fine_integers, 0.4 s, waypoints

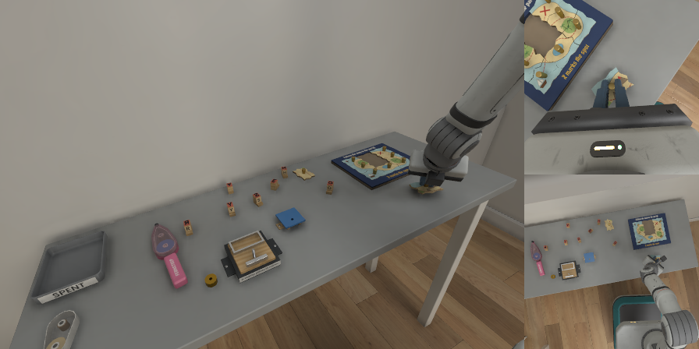R 530 -23 35, 41 -37 -83, -67 -74 0, 11. Camera 84 527 465, 83 -19 -53, -28 -96 -9
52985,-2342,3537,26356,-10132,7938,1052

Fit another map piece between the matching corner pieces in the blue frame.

58344,-1808,8537,26314,-10172,7921,0
